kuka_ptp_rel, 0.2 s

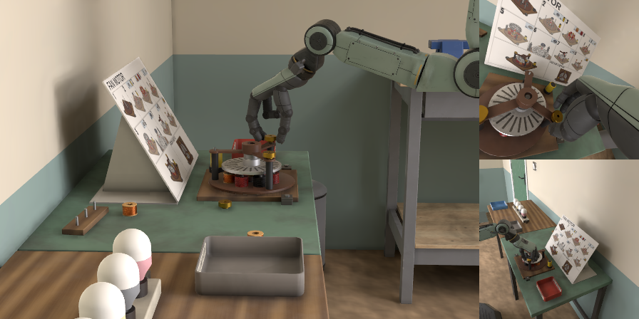R joints 19 -4 110 -8 -70 12, 525 -159 110, 0 0 -100, 86 -51 0, 33, tips 19 30 149, 31 82 150, 8 83 150, -13 48 80. Torso joints 772. Base. Camera 529 1663 511, 4 -97 -25, -100 -4 -1

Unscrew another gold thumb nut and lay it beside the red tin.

PTP_REL {A1 -0.06, A2 -0.20, A3 0.31, A4 -0.06, A5 -0.03, A6 0.05}
GRIP(33.1)
